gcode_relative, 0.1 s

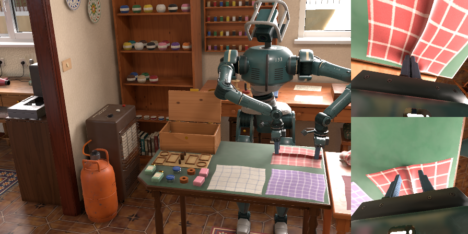R 373 69 810, 0 6 -100, -99 11 1, 46. L 402 269 794, 0 -7 -100, -100 4 -1, 2. Base. Camera 2380 10 1740, -91 -23 -35, -22 97 -5

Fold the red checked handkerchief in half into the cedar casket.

T1 G91 G1 X0.0 Y-0.1 Z-2.6
T2 G91 G1 X0.0 Y0.0 Z0.0 A0.0 B0.0 C0.0 S0.8
